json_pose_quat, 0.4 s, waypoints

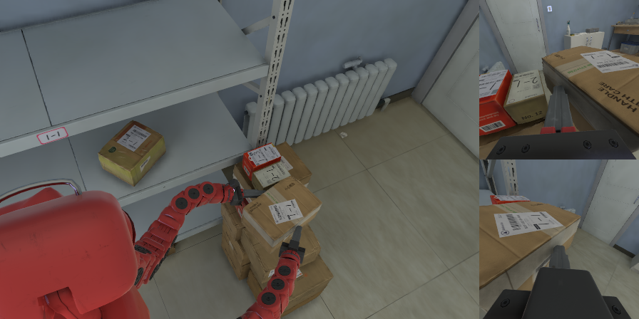R 732 192 926, 70 64 -31, 69 -72 9, 0. L 688 375 928, 93 -25 -28, -26 -96 0, 0. Camera 181 -211 2189, 32 49 -81, 89 -46 7
{"right": {"position": [0.732, 0.192, 0.926], "rotation": [0.183, -0.741, -0.328, -0.557], "gripper": 0.000}, "left": {"position": [0.688, 0.375, 0.928], "rotation": [0.080, 0.794, -0.106, 0.593], "gripper": 0.000}}

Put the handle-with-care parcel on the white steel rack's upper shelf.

{"right": {"position": [0.726, 0.204, 0.977], "rotation": [0.197, -0.735, -0.336, -0.555]}, "left": {"position": [0.691, 0.363, 0.977], "rotation": [0.093, 0.790, -0.116, 0.594]}}
